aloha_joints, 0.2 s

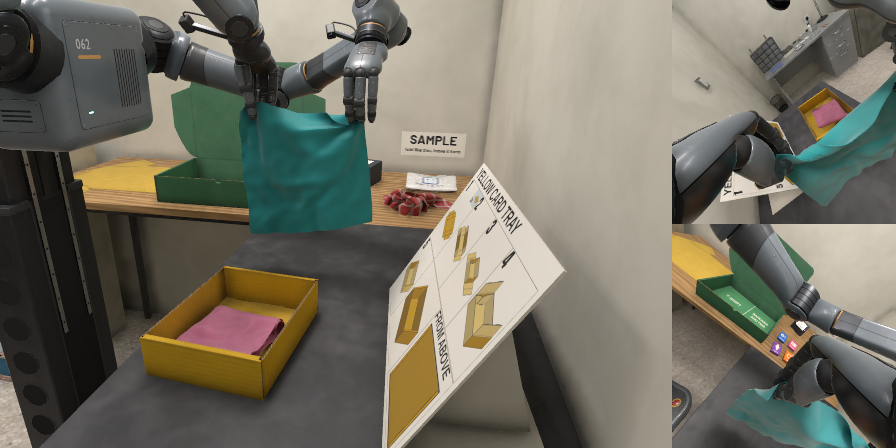R joints 142 53 -133 124 -2 22 113, 377 72 334, 1 0 -100, 5 100 0, 0, tips 17 38 125, 24 51 125, 6 50 126, -13 47 121. L joints 59 32 -20 70 -97 98 124, 582 61 332, 0 -1 -100, 3 100 -1, 0, tips 17 -42 122, 24 -57 124, 6 -55 123, -13 -52 121. Torso joints 703. Base. Camera 680 -813 444, -14 92 -35, 99 16 1
[1.025, 0.562, -0.354, 1.226, -1.690, 1.710, 2.160, 0.00, 0.017, -0.042, 0.122, 0.024, -0.057, 0.124, 0.006, -0.055, 0.123, -0.013, -0.052, 0.121, 2.477, 0.923, -2.321, 2.158, -0.030, 0.393, 1.969, 0.00, 0.017, 0.038, 0.125, 0.024, 0.051, 0.125, 0.006, 0.050, 0.126, -0.013, 0.047, 0.121, 0.703, 0.000, 0.000, 0.000]

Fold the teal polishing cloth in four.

[1.025, 0.563, -0.354, 1.226, -1.690, 1.710, 2.160, 0.00, 0.019, -0.055, 0.116, 0.023, -0.048, 0.121, 0.006, -0.053, 0.122, -0.013, -0.052, 0.121, 2.477, 0.923, -2.321, 2.158, -0.030, 0.393, 1.969, 0.00, 0.019, 0.061, 0.116, 0.023, 0.037, 0.119, 0.006, 0.042, 0.122, -0.013, 0.047, 0.121, 0.703, 0.000, 0.000, 0.000]
